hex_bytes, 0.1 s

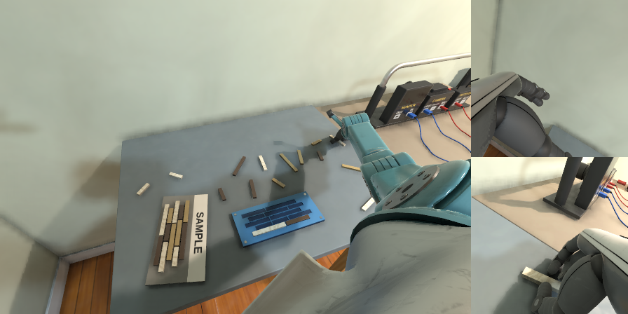R 417 571 678, -22 91 35, 87 2 49, 7, tips 18 31 107, 18 63 108, 7 44 75. L -341 -24 169, 49 50 71, 86 -11 -51, 96, tips 15 12 123, 21 -106 124, 4 -106 125. Base. Head -41 44. Camera 1430, 0 70 71, 100 0 0

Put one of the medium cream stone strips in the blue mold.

800800800800800800FEB800800800800800800800800800800800800800800800000800800800800800800800800800800800800800800
